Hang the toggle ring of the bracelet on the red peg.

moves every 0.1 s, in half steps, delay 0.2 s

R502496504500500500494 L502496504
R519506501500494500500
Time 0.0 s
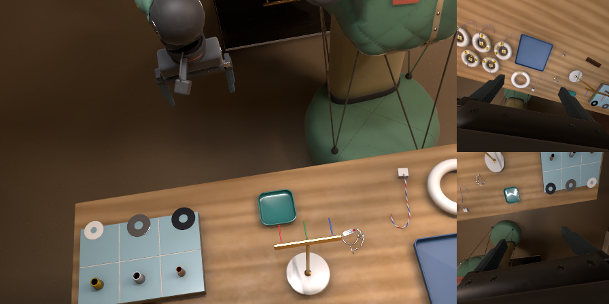C559 R456704407500600500402500481110e405668521 L594694343500600500402500481110e681659434

R546522500500482500486
R570538499500474500500
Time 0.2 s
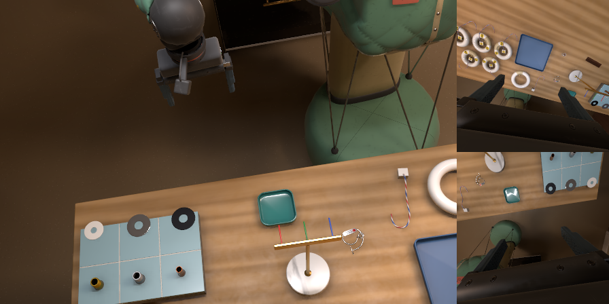C559 R457705407500600500402500479107e405668520 L594694343500600500402500481110e681659434

R585548497500468500492
R591552496500464500500
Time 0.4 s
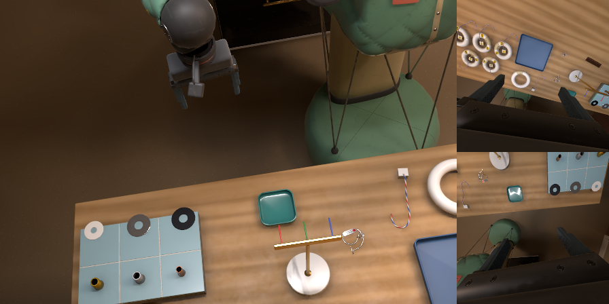C559 R462707407500600500404500473096e404669519 L594694343500600500402500481110e681659434

R592552498500462500492e500506429 L502498504
R595552499499464498500e508496427
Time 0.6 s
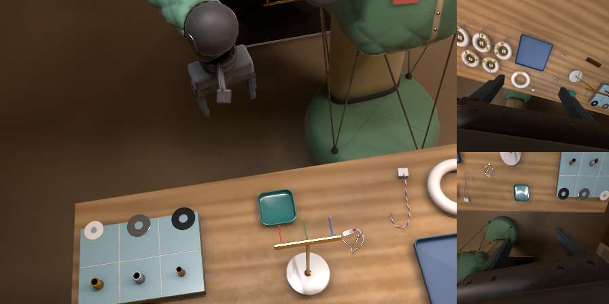C559 R471713406500600500408500461088e403671513 L594694343500600500402500481110e681659433

R595550499499464498492
R591552496499464498500
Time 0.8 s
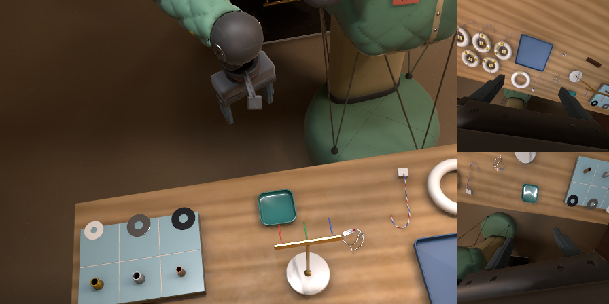C559 R481719405499600501414500449080e404671507 L594694343500600500402500481110e681659434

R589554493499464498492
R587556489499464498500
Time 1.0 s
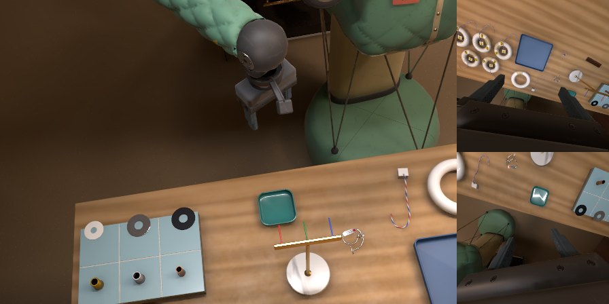C559 R493726405500600500424500435072e406669496 L594694343500600500402500481110e681659434

R587560485499462498488
R584564479499464498500
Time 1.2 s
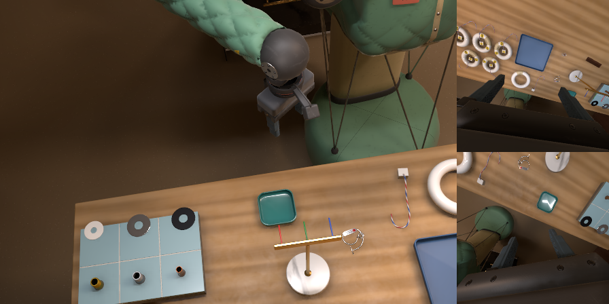C559 R500731404499600500430500428064e408667492 L594694343500600500402500481110e681659434

R578566476499464498500
R572570470499462498500
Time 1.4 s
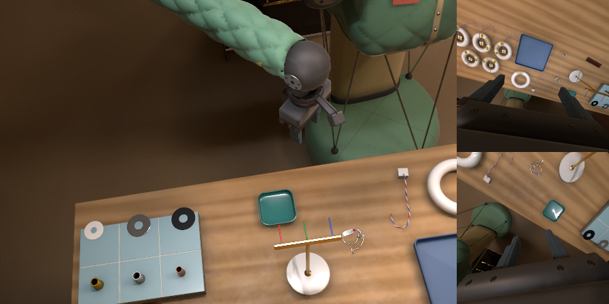C559 R510739401500600500443500418052e414662480 L594694343500600500402500481110e681659434

R565572465499464498500
R559576457499464498500
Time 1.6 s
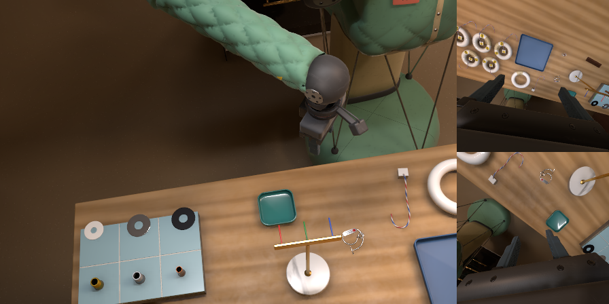C559 R518747398500600500455500411052e420659470 L594694343500600500402500481110e681658434

R550576450499464498500
R543578445499462498500
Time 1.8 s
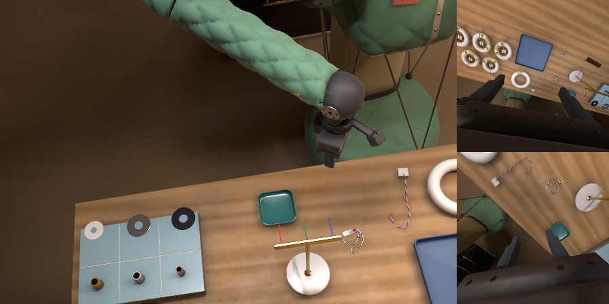C559 R523753395500600500464500407052e423658465 L594694343500600500402500481110e681658434

R534580441499462498500
R527580437497464499500
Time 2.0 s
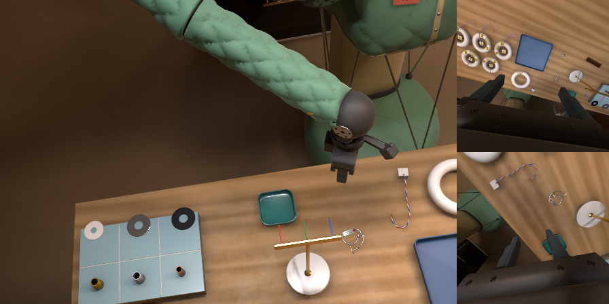C559 R529764388500600501480501402052e431659451 L594694343500600500402500481110e681658434

R525578437497464499500
R524572439498466501500
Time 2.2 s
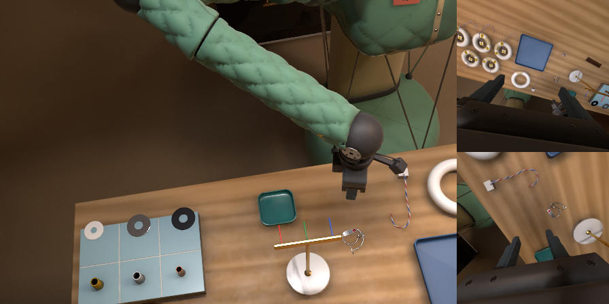C559 R532773381500600501493501400052e436662442 L594694343500600500402500481110e681658434

R523570442500468500500
R519558451499476498500
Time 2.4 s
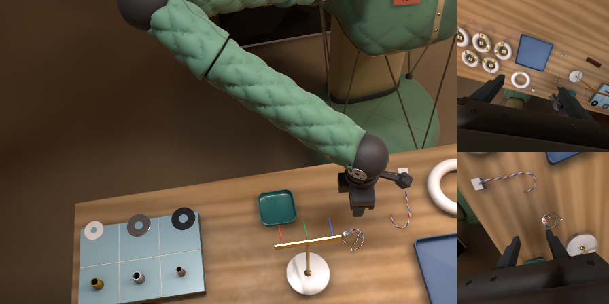C559 R534781374500600501506501400052e441665434 L594694343500600500402500481110e681658434

R514546463497486499500
R508526477
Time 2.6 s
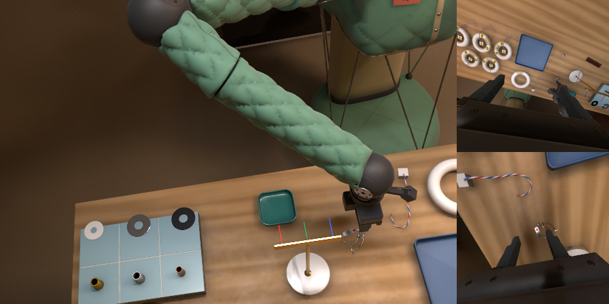C559 R536788369500600501515501401052e444668428 L594694343500600500402500481110e681658434

hold
R503498501
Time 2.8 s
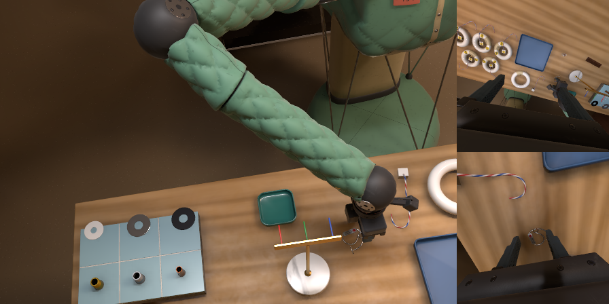C559 R537791367500600500518500402052e446669426 L594694342500600500402500481110e681658434

hold
hold
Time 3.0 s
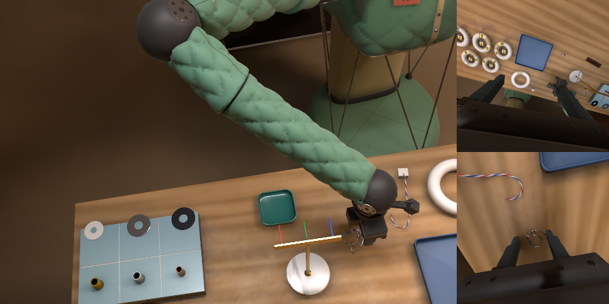C559 R537791366500600500518500402052e447669425 L594694343500600500402500481110e681658434

hold
hold
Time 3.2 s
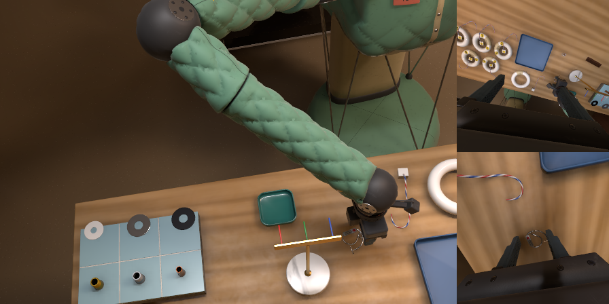C559 R538791366500600500518500402052e447669424 L594694343500600500402500481110e681658434

R502494504
hold
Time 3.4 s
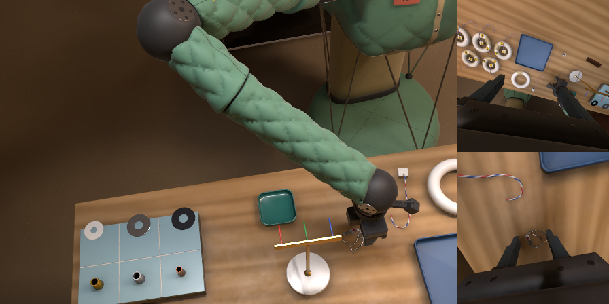C559 R538792366500600500518500402052e447669424 L594694343500600500402500481110e681658434

hold
hold
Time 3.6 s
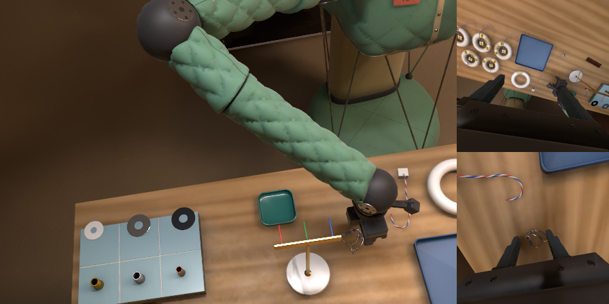C559 R538791366500600500518500402052e447669425 L594694343500600500402500481110e681658434

R501500502500500500464
R498512501
R496522500500498500500
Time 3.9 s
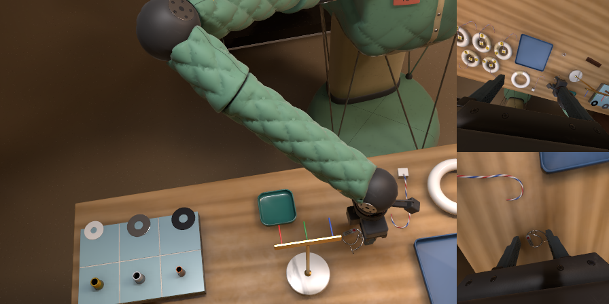C559 R538791366500600500518500402052e447669425 L594694343500600500402500481110e681658434

R496524502
R499518503
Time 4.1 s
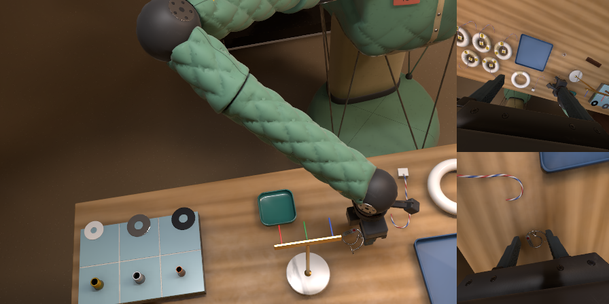C559 R537793366500600500518500402031e447671424 L594694343500600500402500481110e681658434

hold
R501500502
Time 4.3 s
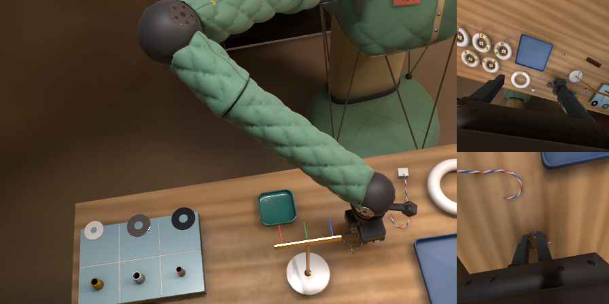C559 R537796366500600500518500402016e447671423 L594694343500600500402500481110e681658434

hold
hold
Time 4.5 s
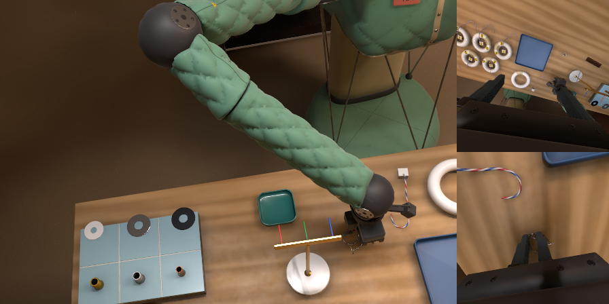C559 R537797366500600500518500402016e447672423 L594694343500600500402500481110e681658434

R500504504
R500508504
R502510504
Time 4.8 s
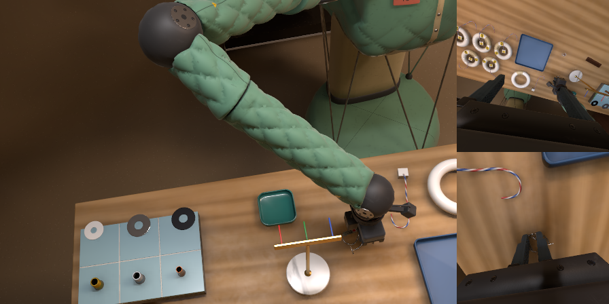C559 R537797366500600500518500402016e447672423 L594694343500600500402500481110e681658434

R501506502
R501504502
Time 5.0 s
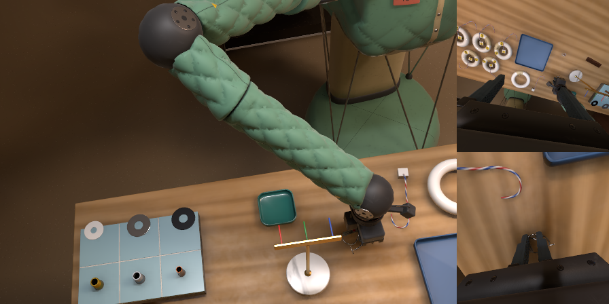C559 R537798366500600500518500402016e447672422 L594694343500600500402500481110e681658434

R501500502
R501502502500500500497
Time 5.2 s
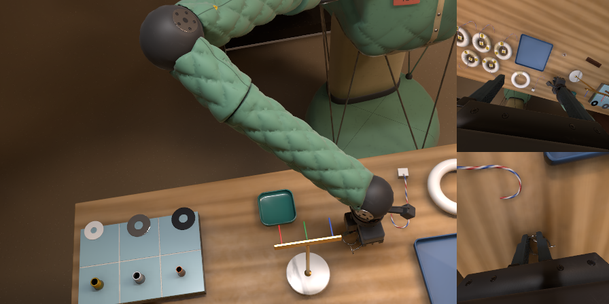C559 R537799366500600500518500402016e448672422 L594694343500600500402500481110e681658434

hold
hold
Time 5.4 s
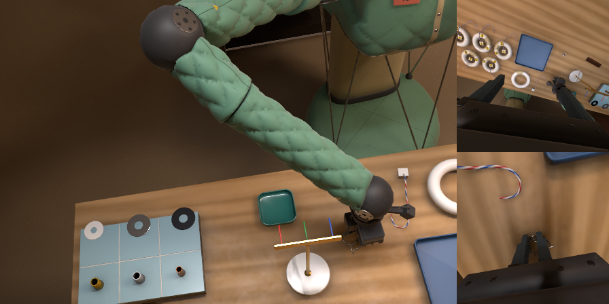C559 R537799366500600500518500402016e448673421 L594694343500600500402500481110e681658434

R501500502500500500497
hold
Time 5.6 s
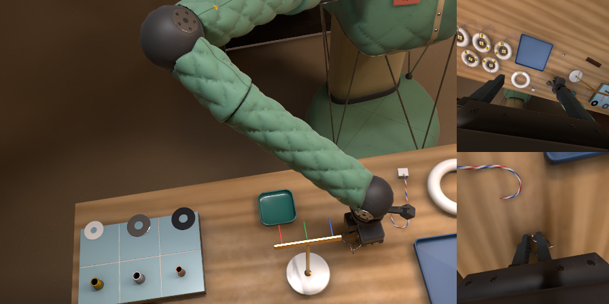C559 R537799366500600500518500402014e448673421 L594694343500600500402500481110e681658434

hold
hold
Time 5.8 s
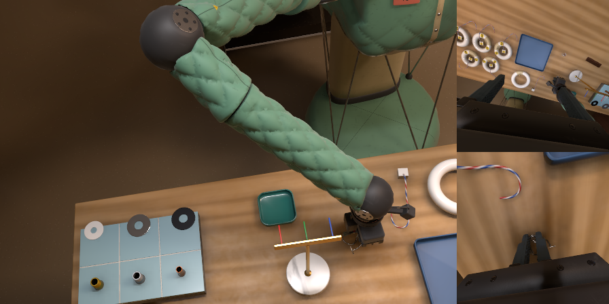C559 R537799366500600500518500402014e448673421 L594694343500600500402500481110e681658434

hold
R502488504
R503472505499504498500
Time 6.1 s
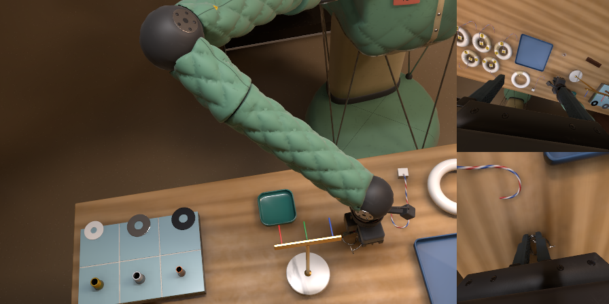C559 R537799366500600500518500402013e448673421 L594694343500600500402500481110e681658434

R504452507494514494500
R505438509492524489500
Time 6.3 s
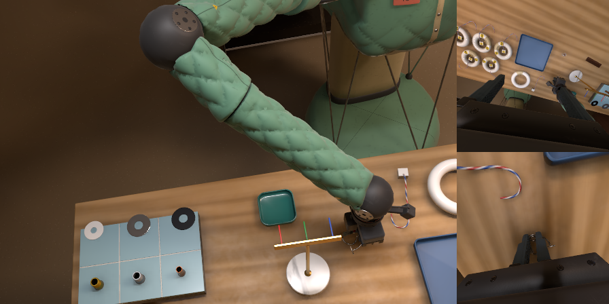C559 R537798366500600500518500402013e448672422 L594694343500600500402500481110e681658434

R507430510489528488500
R507428510488532486500
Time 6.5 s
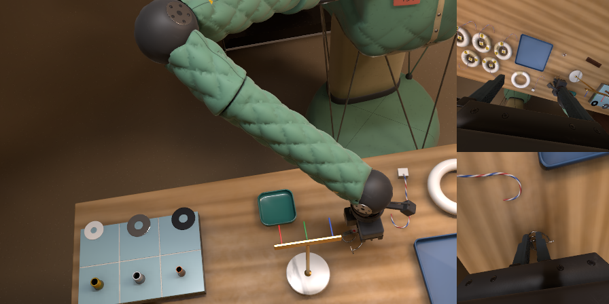C559 R537793367503600498512497401013e445671425 L594694342500600500402500481110e681658434

R507428510490532485500
R507428508490532485500
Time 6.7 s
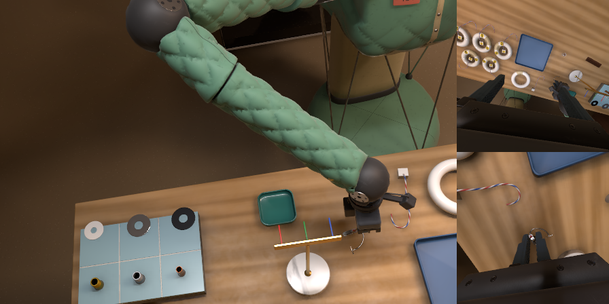C559 R538784368509599492497492400013e440667432 L594694343500600500402500481110e681658434

R507428508490532485500
R507426508489532483500
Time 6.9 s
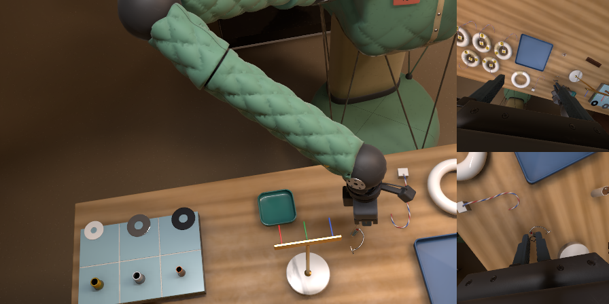C559 R538777368513598487485489402013e436666437 L594694343500600500402500481110e681658434

R502426508487532484500
R499426507488532486500
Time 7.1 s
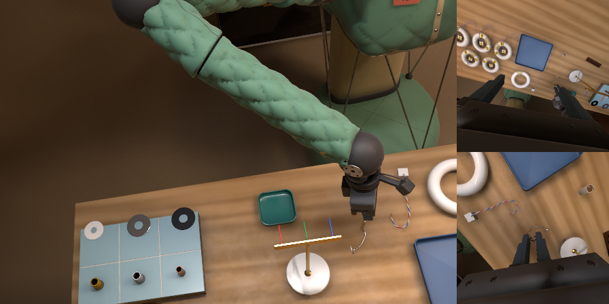C559 R539771369516597483476487404013e435664440 L594694343500600500402500481110e681658434

R494428506490532485500
R486432503490532485500
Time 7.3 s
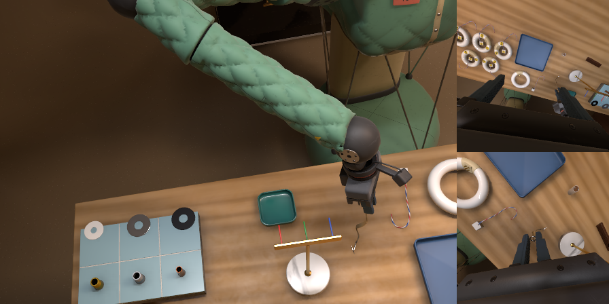C559 R539762370520595474461484410013e430662449 L594694343500600500402500481110e681658434

R475436500490532485500
R464438497488532486500
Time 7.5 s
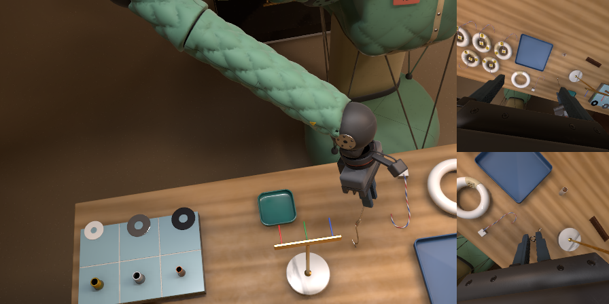C559 R538756370521593470452483414013e428661452 L594694343500600500402500481110e681658434

R453448494488532486500
R448458492490532485500
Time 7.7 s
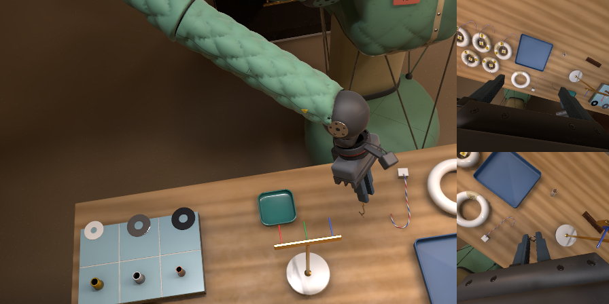C559 R533748369522590462439483423013e422662461 L594694343500600500402500481110e681658434

R441470489490532485500
R438478486488532486500
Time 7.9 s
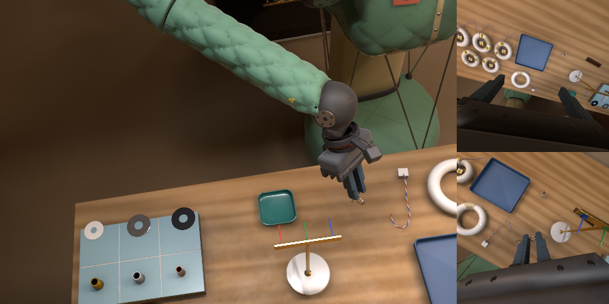C559 R528744368523587456429484431013e417665466 L594694343500600500402500481110e681658434

R435486485488532486500
R435492485488534486500
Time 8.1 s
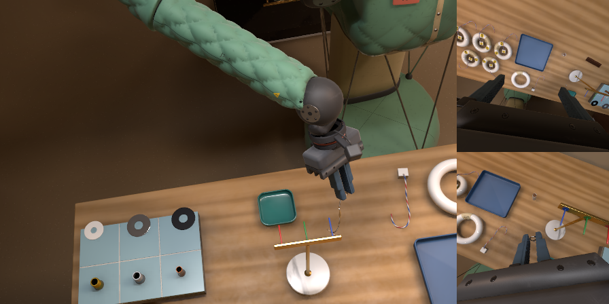C559 R523742367522585451423485438013e415668469 L594694343500600500402500481110e681658434

R433496486488534486500
R435496485488532486500
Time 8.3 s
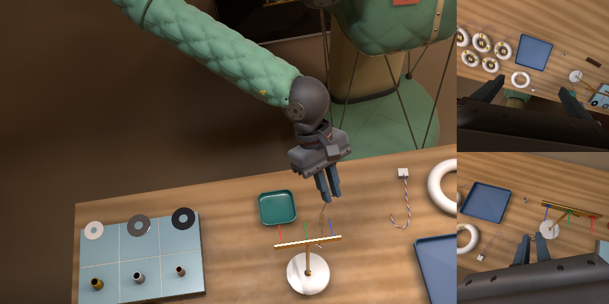C559 R515741365521581445415487449013e410673474 L594694343500600500402500481110e681659434

R432496484488532486500
R432496484488532486500
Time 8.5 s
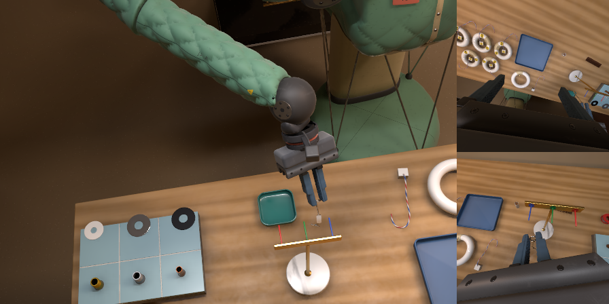C559 R507741362517577439408491462013e403684479 L594694343500600500402500481110e681659434

R438496486491530487500
R446496488492526489500
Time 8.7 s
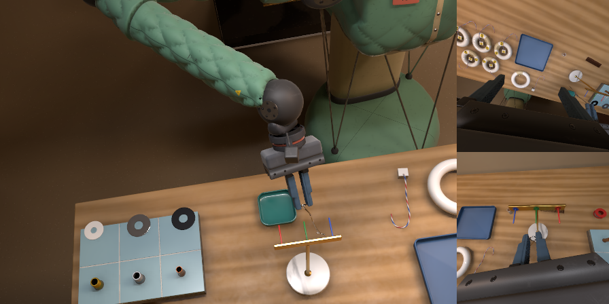C559 R499741360514573434404495474013e399693482 L594694343500600500402500481110e681659434

R459496492493518492500
R471496497496510497500
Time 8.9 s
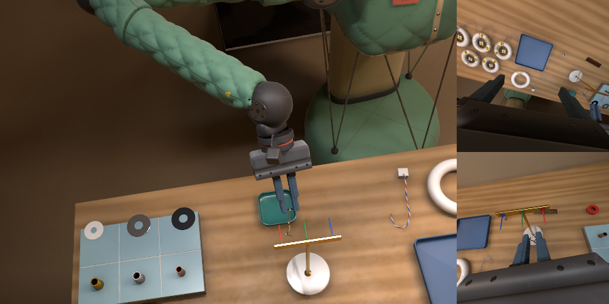C559 R493741359511571430401499483013e396701484 L594694343500600500402500481110e681659434

R486496499
hold
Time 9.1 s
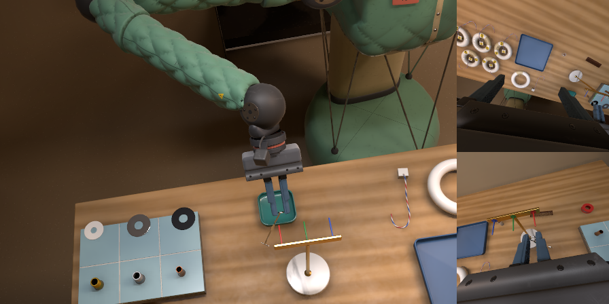C559 R491741358510570429401501487013e395704484 L594694343500600500402500481110e681659434

hold
hold
